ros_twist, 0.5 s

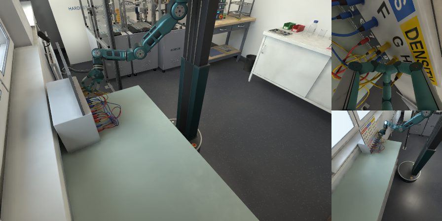R 693 -86 128, 66 -1 -75, 37 -87 33, 1, tips 0 -10 137, 5 3 134, -9 5 137. Base. Camera 770 1008 792, -41 -65 -64, -86 52 2

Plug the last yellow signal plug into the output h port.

twist: {linear: {x: 0.023, y: 0.001, z: 0.002}, angular: {x: 0.00, y: 0.00, z: 0.00}}
gripper: {position: 0.000}
thumb: {thumb_x: 0.000, thumb_y: 0.006, thumb_z: -0.006}
index: {index_x: -0.008, index_y: -0.004, index_z: -0.008}
middle: {middle_x: 0.009, middle_y: -0.004, middle_z: -0.009}
cmd_vel: {linear: {x: -0.001, y: 0.000}, angular: {z: 0.000}}
